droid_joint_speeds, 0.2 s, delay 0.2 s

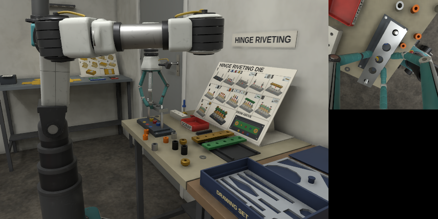R joints 98 31 -88 117 -88 93 84, 390 -23 104, 1 0 -100, -100 -3 -1, 42, tips 0 -34 199, 20 13 198, -21 13 198. Torso joints 281. Base. Camera 28 -931 356, 40 88 -27, 91 -42 0

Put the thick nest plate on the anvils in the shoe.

[-0.14, -0.01, -0.10, 0.00, -0.19, -0.10, 0.01, 0.85, 0.000, 0.000, 0.000, 0.000, 0.000, 0.000, 0.000, 0.000, 0.000, 0.000, 0.000, 0.000, 0.00]
